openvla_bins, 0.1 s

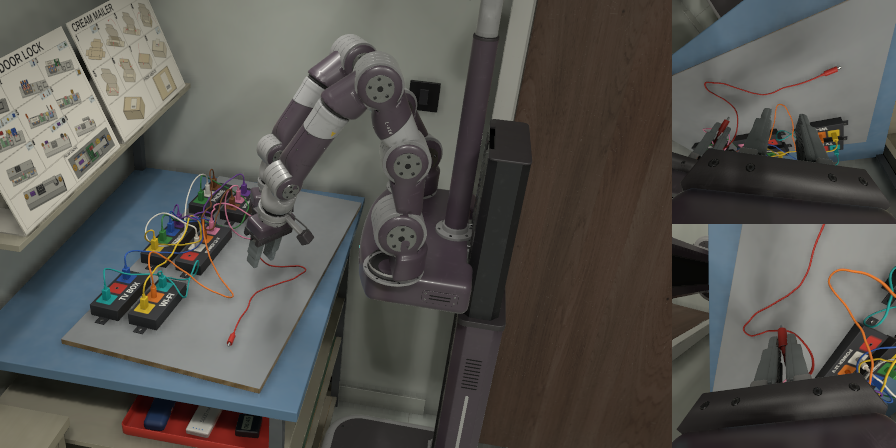R -158 26 1777, -8 85 52, -96 8 -28, 12. L -163 70 1603, -26 70 66, -71 32 -62, 36. Base. Camera 1074, 6 -86 -51

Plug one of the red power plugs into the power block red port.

123 127 128 136 118 125 22 128 130 123 129 116 119 96 128 128 128
